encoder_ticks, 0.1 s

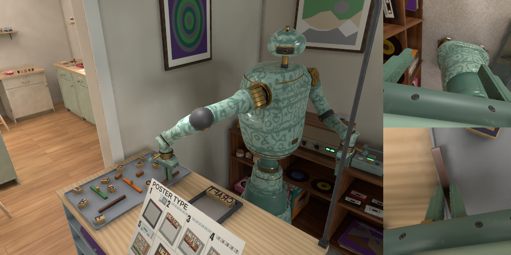R joints 119 86 101 94 73 63 62, -190 -585 909, 1 0 -100, -98 -19 -1, 11. L joints 15 35 -41 113 74 -119 86, 330 207 839, 0 0 -100, 0 -100 0, 110. Torso joints 416. Base. Camera 771 -1206 1711, -70 57 -42, 65 76 -4
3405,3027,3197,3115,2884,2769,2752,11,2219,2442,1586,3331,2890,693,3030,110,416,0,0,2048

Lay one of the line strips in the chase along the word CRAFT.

3404,2954,3188,3195,2892,2779,2646,0,2219,2442,1586,3330,2890,693,3030,110,416,0,0,2048
